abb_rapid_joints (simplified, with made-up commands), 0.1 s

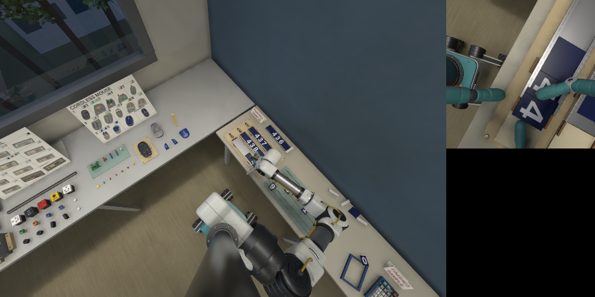R joints 55 20 -95 111 56 -76 104, 378 105 -11, -7 18 -98, 98 -18 -10, 46, tips 0 -29 167, 26 15 168, -26 14 167. Torso joints 453. Base. Camera 20 34 1145, 26 25 -93, 69 -72 0
MoveAbsJ [55.4,20.1,-95.2,111.1,56.2,-76.2,104.3], v10, fine, tool0;
g_MoveTo 46.0;
Set_thumb [0.0,-29.1,167.4];
Set_index [25.9,14.6,167.7];
Set_middle [-25.6,14.4,167.1];
Set_torso [453.4];
Set_base [0.0,0.0,0.0];

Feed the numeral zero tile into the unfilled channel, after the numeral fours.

MoveAbsJ [55.5,19.0,-95.1,109.9,56.4,-76.2,104.2], v50, fine, tool0;
g_MoveTo 46.4;
Set_thumb [0.0,-29.3,167.5];
Set_index [26.3,15.2,167.0];
Set_middle [-25.7,14.3,167.0];
Set_base [0.0,-0.2,0.0];
